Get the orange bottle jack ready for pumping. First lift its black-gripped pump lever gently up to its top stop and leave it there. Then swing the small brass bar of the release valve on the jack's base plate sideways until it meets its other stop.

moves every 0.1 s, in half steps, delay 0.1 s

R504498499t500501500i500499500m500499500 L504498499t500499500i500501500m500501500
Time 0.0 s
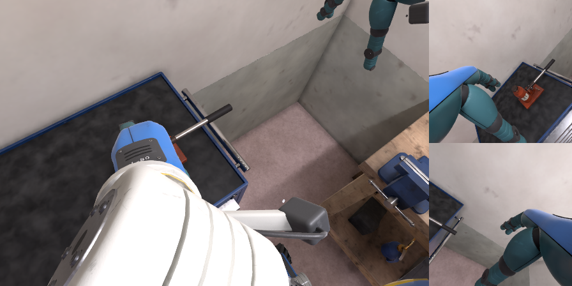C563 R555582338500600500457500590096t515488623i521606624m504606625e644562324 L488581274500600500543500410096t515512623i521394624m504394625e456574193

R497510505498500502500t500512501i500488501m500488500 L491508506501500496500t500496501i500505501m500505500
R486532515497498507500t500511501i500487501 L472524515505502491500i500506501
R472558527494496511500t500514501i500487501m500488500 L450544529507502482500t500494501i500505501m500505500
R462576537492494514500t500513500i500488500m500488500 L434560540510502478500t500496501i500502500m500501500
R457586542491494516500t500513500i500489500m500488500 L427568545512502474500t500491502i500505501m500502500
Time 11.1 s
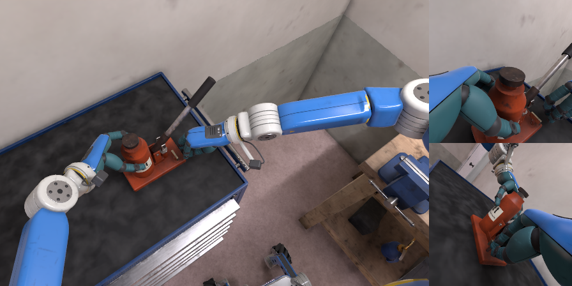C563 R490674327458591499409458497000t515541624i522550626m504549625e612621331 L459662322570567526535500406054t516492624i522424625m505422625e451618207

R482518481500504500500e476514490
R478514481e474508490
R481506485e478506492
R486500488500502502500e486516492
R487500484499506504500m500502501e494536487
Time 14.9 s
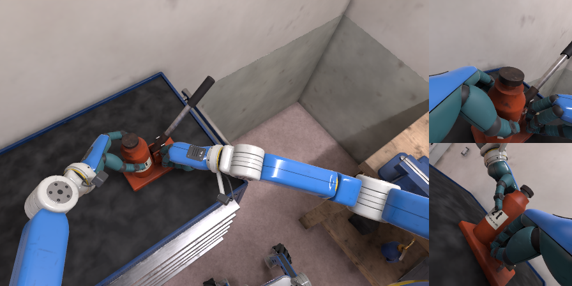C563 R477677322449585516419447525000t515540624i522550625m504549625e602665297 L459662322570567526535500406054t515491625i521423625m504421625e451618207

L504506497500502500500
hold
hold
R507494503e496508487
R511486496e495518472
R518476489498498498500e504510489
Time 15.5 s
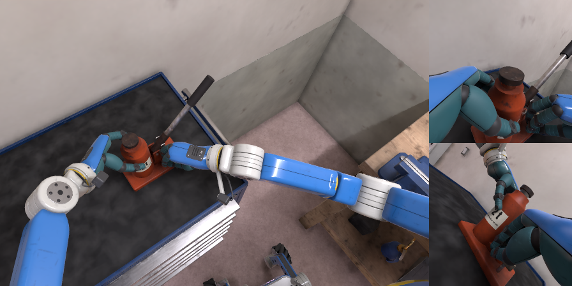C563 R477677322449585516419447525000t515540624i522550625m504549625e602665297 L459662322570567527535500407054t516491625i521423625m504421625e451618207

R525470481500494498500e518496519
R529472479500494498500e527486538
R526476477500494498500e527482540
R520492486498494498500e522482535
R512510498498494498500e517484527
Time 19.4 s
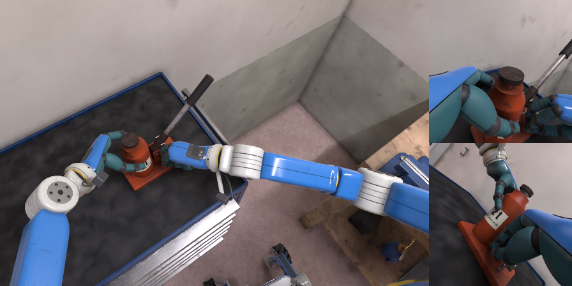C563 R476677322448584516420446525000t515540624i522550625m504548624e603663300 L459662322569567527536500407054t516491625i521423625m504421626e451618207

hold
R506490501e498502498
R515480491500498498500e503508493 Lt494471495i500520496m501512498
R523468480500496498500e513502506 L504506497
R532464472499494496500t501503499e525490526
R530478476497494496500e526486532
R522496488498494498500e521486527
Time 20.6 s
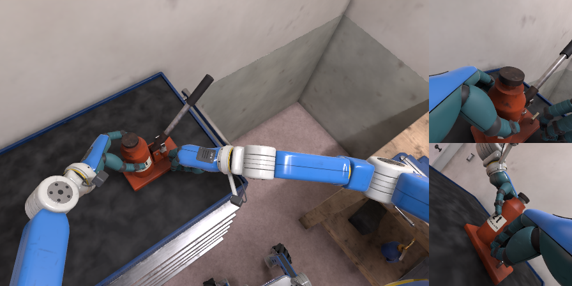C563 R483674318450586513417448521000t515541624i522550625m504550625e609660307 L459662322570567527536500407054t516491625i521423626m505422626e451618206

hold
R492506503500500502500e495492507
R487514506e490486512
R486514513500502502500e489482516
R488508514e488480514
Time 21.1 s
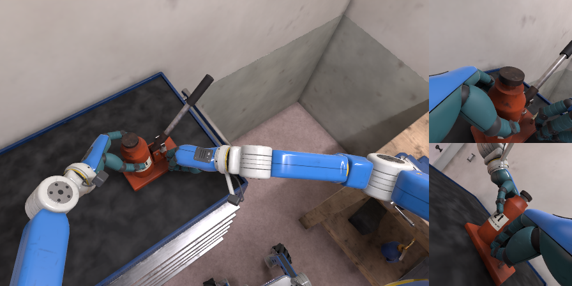C563 R481676319449585512417448521000t515541624i522550625m504550625e608659308 L459662322570567527536500407054t516491625i521423626m505422626e451618206

R487502517500504502500
R484498513500504502500
R488498512500506502500e479528463
R494498511500506502500e479550437
R500500510500506502500e487540448
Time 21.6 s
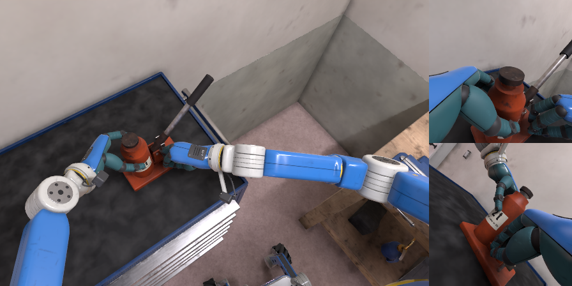C563 R477676322448584514419446523000t515540624i522550625m504547624e605659307 L459662322569567527536500407054t516491625i521423626m505421626e451618207

Re494516477
hold
hold
R506498499e496514478 L504500497t495477497i499515497m500509498
R511498494t500502499i499498499e494528454 L504494497t498492500i500505500m500503500
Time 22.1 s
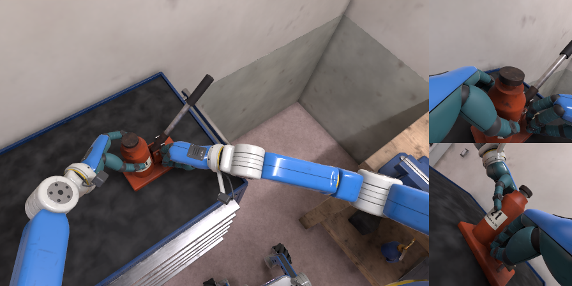C563 R477676322448584515420446524000t515540624i522550625m504549625e603664300 L459662322570567527536500407054t516491625i521423626m505421626e451618207

R516500487t500497500i500504501m500506501e495532448 L501486496t500501500i500499500m500499500
R514500489t500486501i501515502m500515501e498520466 L501480496t500503500i500497500m500497500
R509498494500500500500t501479501i501522501m500520500e498508486 L501482496t500505500i500495500m500495500
Ri500519499m500514499e495500497 L504488497t500515499i500480499m500482499
R504496497i499512499m500511499 Lt500515499i500477498m500481499
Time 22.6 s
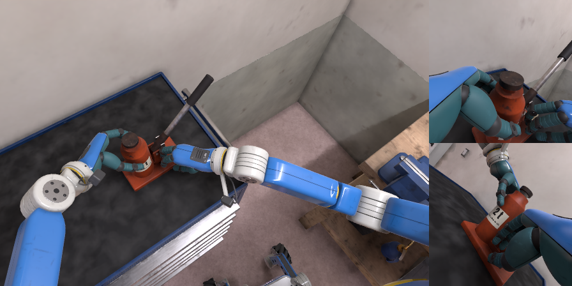C563 R479677320448584515419446525025t515526625i522566627m504567626e603669291 L458660322570567526535500406063t515496625i521418626m505417626e450617206

Rt500496500m500507500 Lt500508500i500485499m500486499
Rm500508501 Li500496500
Rm500508501 Li500502501
R503494495500498500500 L497492496
R510492486500494500500m500508501e514492524 L487482494t500499500
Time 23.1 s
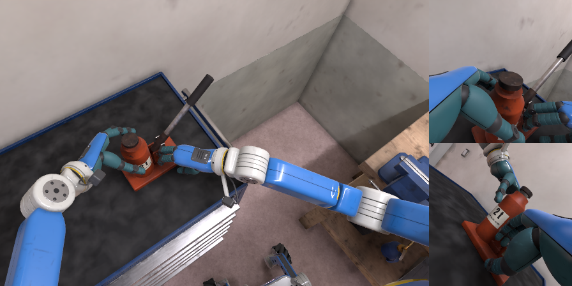C563 R479677320448584515419446525039t515519625i521574626m504571625e603670291 L458660322570567526535500406091t515507625i521400625m505400625e450617206

R518486474500490500500e528486542 L472468489e498482498
R530480462500488500500m500505501e540478554 L460454483
R539472455500484500500m500498500e545470561 L454442480
R542460450500480500500m500496500e545458571 L454436480
R542452450500478500500e540446576 L456436481
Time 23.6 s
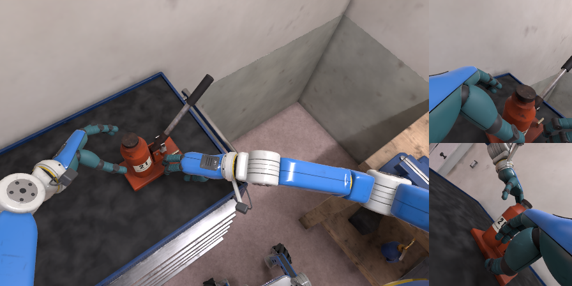C563 R485673312447584510417446516042t515519625i521574626m504578626e611666300 L449650318570567526535500406090t515506625i521401625m505400625e450612205

R540446452498478500500e534436575 L456436481m500501500
R535446459498480500500e525444559 L458440483
R529450466498484500500e516456542 L467448486
R520464474500488500500e507470525 L478460490
R510480486e500484512 L491478494
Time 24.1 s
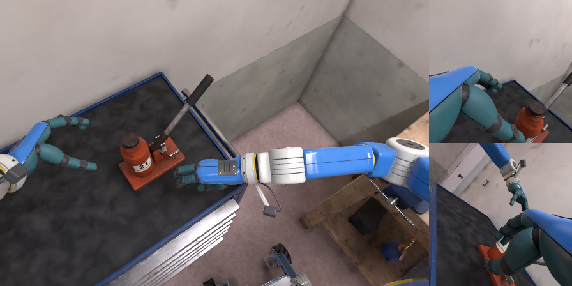C563 R493661301446584501416446503040t515519625i521574626m504575626e619654315 L438636314570567526535500406090t515506625i521401625m505401625e449607205

Re497494505
hold
hold
hold
hold
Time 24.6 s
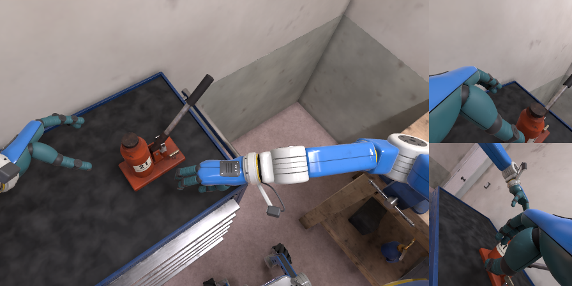C563 R494660300446584501416446502040t515519625i521574626m504575626e620652317 L437635314570567526535500406090t515506625i521401625m505401625e449606205

hold
hold
hold
hold
hold
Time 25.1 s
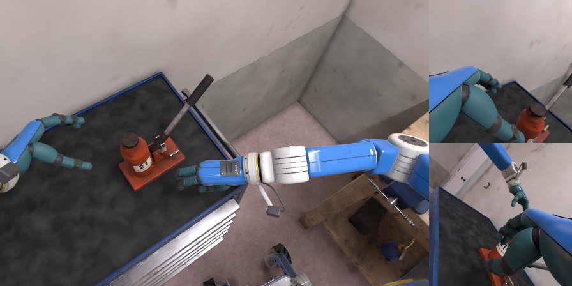C563 R494659300446584501416446502040t515519625i521574626m504575626e620652317 L437635314570567526535500406090t515506625i521401625m505401625e449606205

done
